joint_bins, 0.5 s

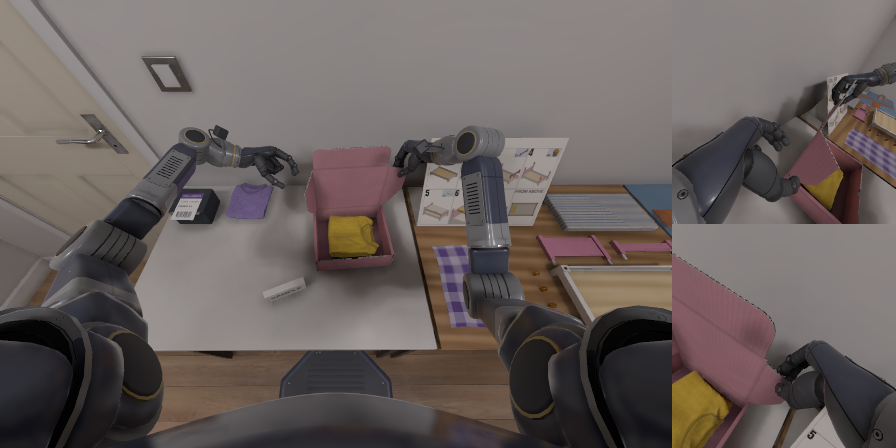R joints 29 42 -28 84 40 -79 -2, 607 -186 1010, 5 26 -96, 96 24 11, 0, tips 14 42 124, 24 54 125, 5 54 123, -10 43 56, -22 42 51. L joints 39 66 -72 48 121 -71 -19, 591 141 1005, -40 -68 -62, -86 51 -1, 47, tips 15 -16 124, 24 -78 125, 6 -78 125, -9 -41 66, -22 -39 59. Torso joints 638. Base. Head 0 56. Camera 106 0 1487, 56 0 -83, 0 -100 0

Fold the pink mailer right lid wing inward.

128 128 128 128 128 128 128 0 128 128 128 128 128 128 128 128 128 128 128 128 128 128 128 128 123 123 146 123 143 141 126 128 128 128 128 128 128 128 128 128 128 128 128 128 128 128 128 128 128 128 128 128
